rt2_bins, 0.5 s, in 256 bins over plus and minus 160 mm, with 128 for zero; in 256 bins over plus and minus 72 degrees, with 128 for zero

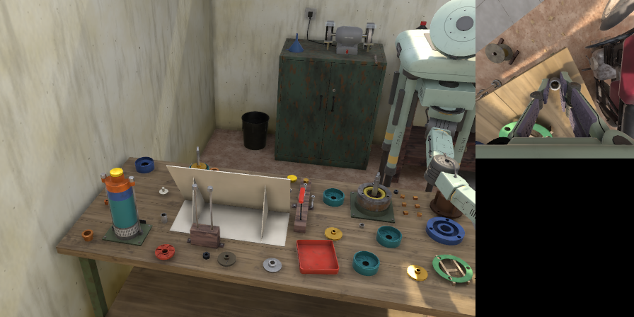R 899 106 24, 0 0 -100, 86 -50 0, 18. Base. Camera 1955 -511 1142, -83 -18 -53, -21 98 0

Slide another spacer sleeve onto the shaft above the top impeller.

0 128 128 143 128 128 128 224 128 128 128
